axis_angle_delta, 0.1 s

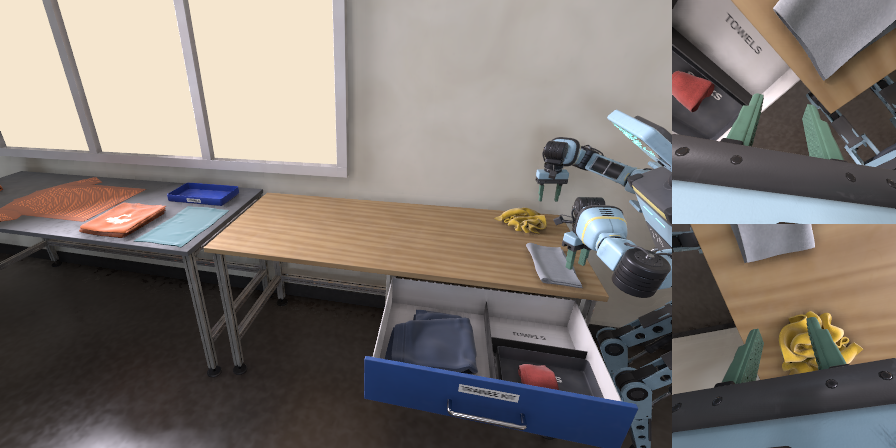R 427 -285 388, -6 -1 -100, 100 3 -6, 50. L 397 116 312, -4 -2 -100, -81 -58 5, 45. Base. Camera 848 1417 1031, 26 -86 -44, -96 -28 -3

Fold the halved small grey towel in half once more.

right position: 0.0 0.0 0.0
left position: 0.1 -0.3 -0.1; rotation: 0.00 0.00 1.00 1.5
base: 0.0 0.0 0.0
